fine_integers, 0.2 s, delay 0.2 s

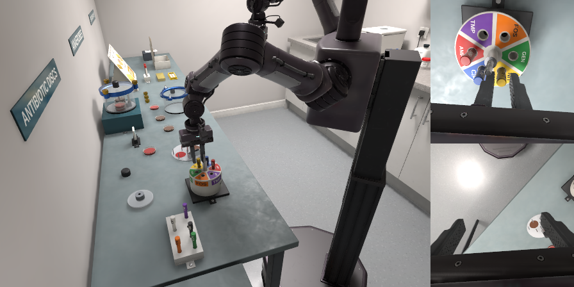R 375 -38 394, 0 0 -100, 0 100 0, 110. L 453 321 123, 0 0 -100, 71 71 0, 21. Base. Camera -9 1006 695, 42 -74 -53, -88 -47 -4
37451,-3785,39419,-4,-31394,28,11000,45336,32105,12311,-12021,-29002,4,2134,0,0,0

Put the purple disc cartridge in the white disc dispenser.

37369,-3825,39422,-1,-31395,11,11000,44602,34010,18782,-12030,-29000,6,2134,-3,-1,0
